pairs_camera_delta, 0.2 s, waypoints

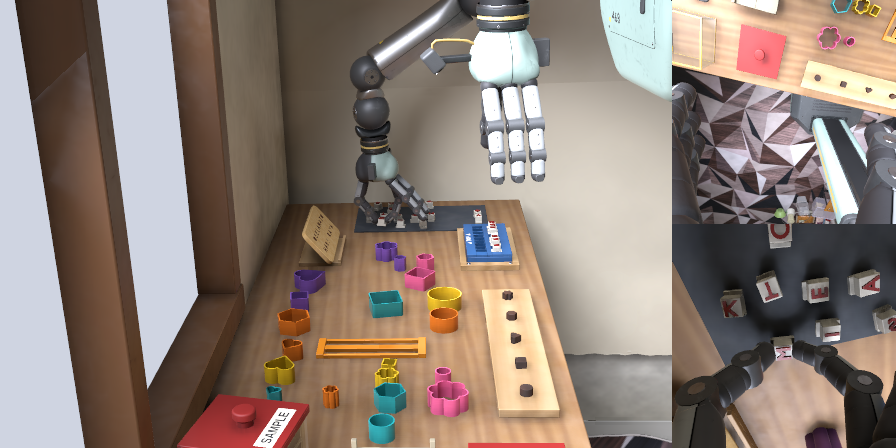R 99 -17 2118, 11 94 33, 97 -2 -26, 11, tips 0 -15 144, 23 94 136, 0 13 146, -23 95 135. L 198 -86 1165, 5 94 33, -8 -33 94, 126, tips 0 76 145, 23 -74 147, 0 -74 147, -23 -74 147. Base. Camera 726, -5 -94 -33

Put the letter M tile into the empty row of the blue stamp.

R: position x=-1 y=-19 z=-7 rotation rx=+0.4 ry=-0.8 rz=+0.1 grip=-11 thumb thumb_x=+0 thumb_y=+4 thumb_z=-1 index index_x=+0 index_y=-5 index_z=+3 middle middle_x=+0 middle_y=-5 middle_z=-2 ring ring_x=+0 ring_y=-4 ring_z=+3 | L: position x=+0 y=+0 z=-1 rotation rx=+0.0 ry=+0.0 rz=+0.1 | base forward=+0 left=+0 turn_left=+0.0
